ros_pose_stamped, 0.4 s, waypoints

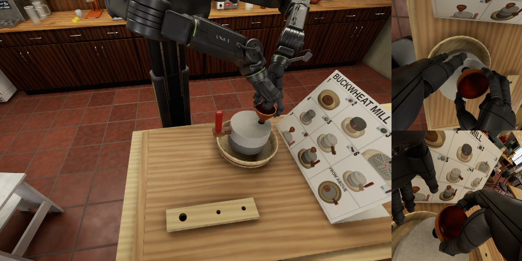R 555 109 200, 0 0 -100, 91 42 0, 60, tips 12 4 104, 20 76 105, 5 77 105, -9 36 47, -18 35 43. L 527 126 228, 41 -87 -28, 12 -25 96, 40, tips 58 -74 73, 29 -122 79, 5 -131 83, -19 -123 80, -41 -103 70. Base. Camera 894 -334 633, -62 31 -73, 47 88 -2
right_pose: {position: {x: 0.5546, y: 0.1087, z: 0.2001}, orientation: {x: 0.539, y: 0.843, z: -0.001, w: 0.000}}
right_gripper: {position: 0.0598}
right_thumb: {thumb_x: 0.0122, thumb_y: 0.0043, thumb_z: 0.1043}
right_index: {index_x: 0.0199, index_y: 0.0765, index_z: 0.1052}
right_middle: {middle_x: 0.0052, middle_y: 0.0769, middle_z: 0.1052}
right_ring: {ring_x: -0.0089, ring_y: 0.0356, ring_z: 0.0468}
right_little: {little_x: -0.0183, little_y: 0.0350, little_z: 0.0426}
left_pose: {position: {x: 0.5268, y: 0.1261, z: 0.2275}, orientation: {x: 0.779, y: 0.176, z: 0.130, w: 0.587}}
left_gripper: {position: 0.0401}
left_thumb: {thumb_x: 0.0578, thumb_y: -0.0738, thumb_z: 0.0730}
left_index: {index_x: 0.0286, index_y: -0.1219, index_z: 0.0794}
left_middle: {middle_x: 0.0047, middle_y: -0.1311, middle_z: 0.0832}
left_ring: {ring_x: -0.0191, ring_y: -0.1233, ring_z: 0.0799}
left_little: {little_x: -0.0414, little_y: -0.1034, little_z: 0.0696}
base: {forward: 0.0000, left: 0.0000, turn_left: 0.000}

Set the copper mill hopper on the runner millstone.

right_pose: {position: {x: 0.5534, y: 0.1081, z: 0.1968}, orientation: {x: 0.538, y: 0.843, z: 0.000, w: 0.005}}
right_gripper: {position: 0.0461}
right_thumb: {thumb_x: 0.0136, thumb_y: 0.0236, thumb_z: 0.1031}
right_index: {index_x: 0.0189, index_y: 0.0671, index_z: 0.1055}
right_middle: {middle_x: 0.0053, middle_y: 0.0663, middle_z: 0.1043}
right_ring: {ring_x: -0.0081, ring_y: 0.0349, ring_z: 0.0475}
right_little: {little_x: -0.0173, little_y: 0.0335, little_z: 0.0441}
left_pose: {position: {x: 0.5271, y: 0.1255, z: 0.2281}, orientation: {x: 0.779, y: 0.176, z: 0.130, w: 0.587}}
left_gripper: {position: 0.0391}
left_thumb: {thumb_x: 0.0581, thumb_y: -0.0740, thumb_z: 0.0731}
left_index: {index_x: 0.0281, index_y: -0.1231, index_z: 0.0776}
left_middle: {middle_x: 0.0048, middle_y: -0.1317, middle_z: 0.0816}
left_ring: {ring_x: -0.0193, ring_y: -0.1237, ring_z: 0.0790}
left_little: {little_x: -0.0412, little_y: -0.1036, little_z: 0.0691}
base: {forward: 0.0000, left: -0.0002, turn_left: -0.001}
